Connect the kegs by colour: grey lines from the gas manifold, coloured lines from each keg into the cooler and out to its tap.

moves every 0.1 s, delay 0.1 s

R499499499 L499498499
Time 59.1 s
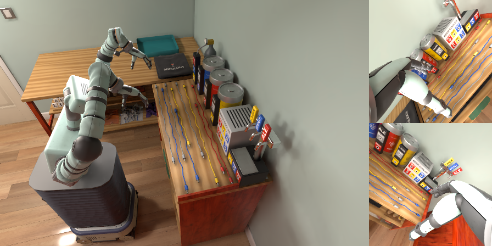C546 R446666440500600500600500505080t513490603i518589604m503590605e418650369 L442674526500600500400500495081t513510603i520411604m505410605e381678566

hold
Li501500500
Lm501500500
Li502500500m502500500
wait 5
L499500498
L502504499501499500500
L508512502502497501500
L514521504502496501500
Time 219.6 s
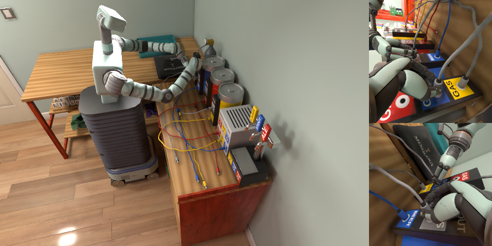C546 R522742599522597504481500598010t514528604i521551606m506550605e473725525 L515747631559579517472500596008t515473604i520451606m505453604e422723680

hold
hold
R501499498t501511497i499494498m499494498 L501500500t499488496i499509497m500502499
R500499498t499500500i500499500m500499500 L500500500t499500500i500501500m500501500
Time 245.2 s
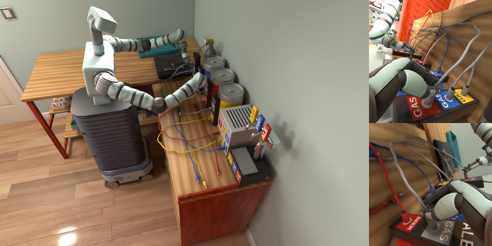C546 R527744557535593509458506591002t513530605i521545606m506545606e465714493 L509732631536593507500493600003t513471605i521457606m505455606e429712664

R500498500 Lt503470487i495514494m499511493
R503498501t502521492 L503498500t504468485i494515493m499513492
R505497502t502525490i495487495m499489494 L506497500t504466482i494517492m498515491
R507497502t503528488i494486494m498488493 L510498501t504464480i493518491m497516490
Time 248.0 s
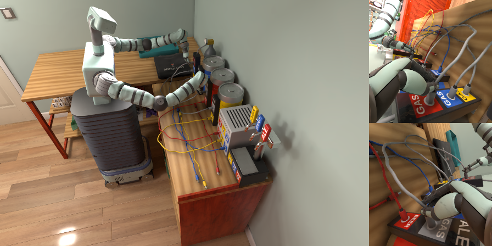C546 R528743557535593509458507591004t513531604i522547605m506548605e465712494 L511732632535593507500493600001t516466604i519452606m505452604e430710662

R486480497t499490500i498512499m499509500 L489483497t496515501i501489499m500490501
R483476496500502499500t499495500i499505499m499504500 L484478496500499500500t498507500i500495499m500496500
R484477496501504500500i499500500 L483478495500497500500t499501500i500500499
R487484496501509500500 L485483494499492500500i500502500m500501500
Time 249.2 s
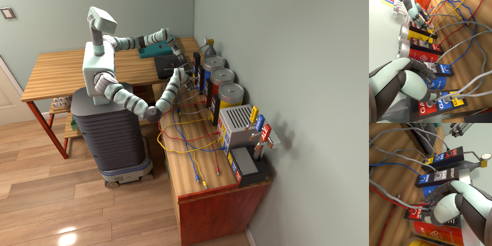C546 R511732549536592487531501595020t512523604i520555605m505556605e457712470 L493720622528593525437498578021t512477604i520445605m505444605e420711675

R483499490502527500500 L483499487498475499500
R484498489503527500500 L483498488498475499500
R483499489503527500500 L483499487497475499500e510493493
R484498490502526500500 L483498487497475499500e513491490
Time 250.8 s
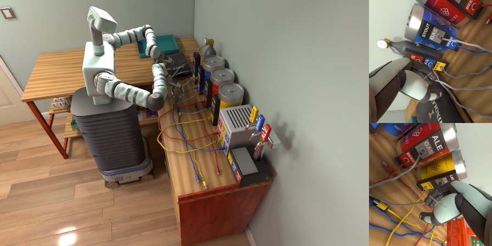C546 R490734535505594468600494497020t512523604i520555605m505556605e463692475 L474729608500595533402506481020t512477604i520445605m505444605e434687663

R499507500e500503501 L499511500
R499503500e500502500 L499505500
Re500501500
hold
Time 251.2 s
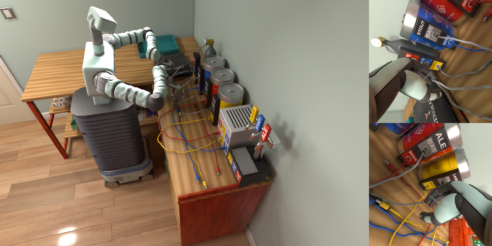C546 R490737535505595468600494497020t512523604i520555605m505556605e463693475 L474732608500595532402506481020t512477604i520445605m505444605e434690663

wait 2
L499499500 B500496500
B501488500
B502479500
B503470500
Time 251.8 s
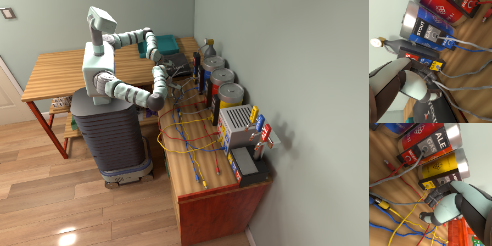C546 R491736533505594467600494497020t512523604i520555605m505556605e464693470 L475732606500595532402506481020t512477604i520445605m505444605e436690658

B504462500
R500500497 B505456500
B505450500
B506444501
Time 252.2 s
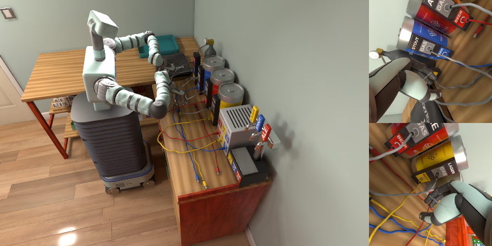C546 R497737515505595468600494497020t512523604i520555605m505556605e470693452 L481732588500595532402506481020t512477604i520445605m505444605e442690640

B506439501
B507436500
B507434500
B507432500
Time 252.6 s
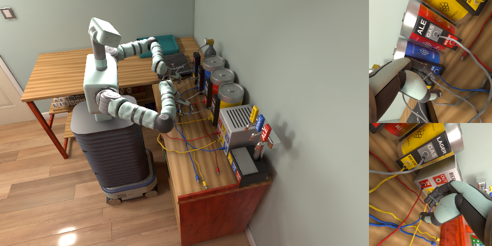C546 R505737489505595468600494497020t512523604i520555605m505556605e479693425 L489732563500595532402506481020t512477604i520445605m505444605e450690613

B507431500
B507432500
B507435501
B507438501
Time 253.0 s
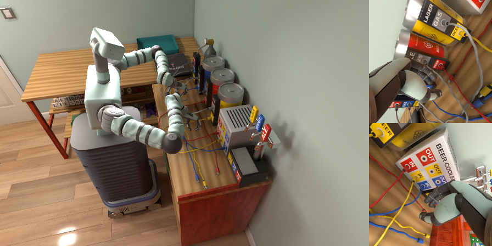C546 R515737460505595468600494497020t512523604i520555605m505556605e489693397 L499732533499595532402506481020t512477604i520445605m505444605e459690585

B506442500
B505447500
B505452500
B504459500
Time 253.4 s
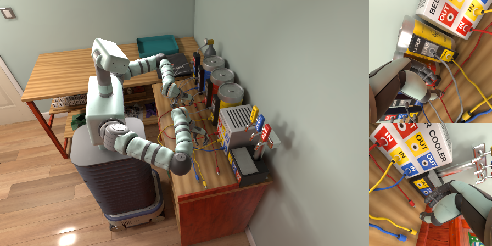C546 R524737434505595468600494498020t512523604i520555605m505556605e496693374 L507732507499595533402506481020t512477604i520445605m505444605e467690562

B503467500
B503476500
B502484500
B501492500
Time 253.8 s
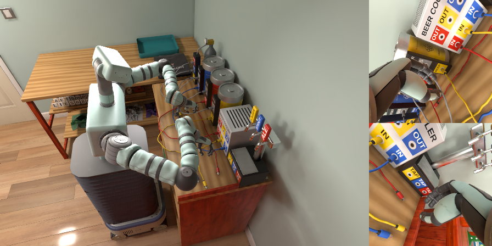C546 R527737423505595468600494498020t512523604i520555605m505556605e500693363 L511732496499595533402506481020t512477604i520445605m505444605e470690551

hold
hold
hold
hold
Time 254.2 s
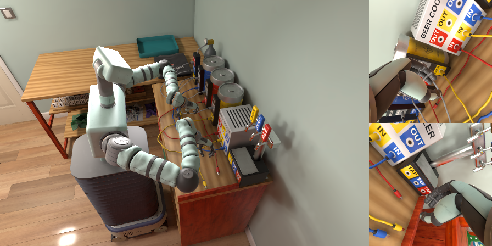C546 R527737423505595468600494498020t512523604i520555605m505556605e500693362 L511732496500595532402506481020t512477604i520445605m505444605e471690550

hold
hold
hold
hold
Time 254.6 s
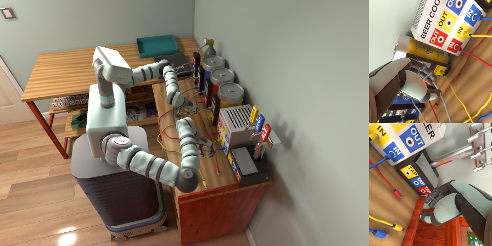C546 R527737422505595468600494498020t512523604i520555605m505556605e500693362 L511732496499595532402506481020t512477604i520445605m505444605e471690550

R506498503 L499498501
R515498505 L501498501
R523499507 L505499502
R529501509 L508499502
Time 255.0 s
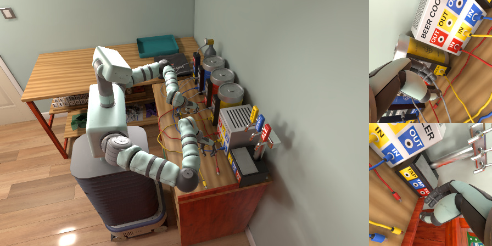C546 R534737424504595468600495497020t512523604i520555605m505556605e501695364 L513732497499595532402506481020t512477604i520445605m505444605e471690550

R529510509 L510498503
R525519507 L511498504
R514526504 L512498504
R504532502 L512498504
